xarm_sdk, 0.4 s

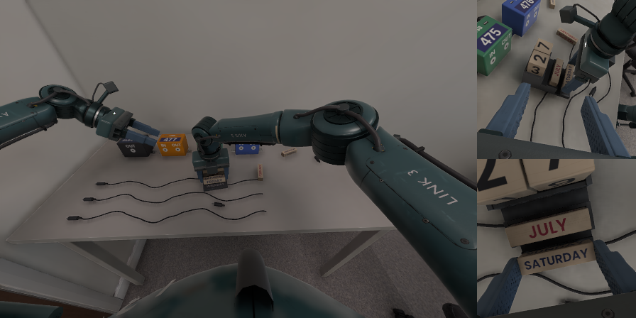R 498 119 47, 12 3 -99, 25 -97 0, 77. L 507 292 207, 21 -79 -58, -94 -33 12, 57. Base. Camera 113 5 477, 75 5 -66, 7 -100 0
right.set_servo_cartesian([497.9, 119.3, 47.5, 179.9, -6.8, 14.4])
right.set_gripper_position(598)
left.set_servo_cartesian([506.7, 291.9, 207.1, 168.2, -53.9, -60.9])
left.set_gripper_position(439)
base.move(0.0, 0.0, 0.0)

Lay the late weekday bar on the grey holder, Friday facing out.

right.set_servo_cartesian([493.2, 116.8, 42.8, 179.9, -6.8, 14.3])
right.set_gripper_position(506)
left.set_servo_cartesian([506.8, 291.8, 207.2, 168.2, -53.9, -60.9])
base.move(-0.1, 0.0, 0.0)
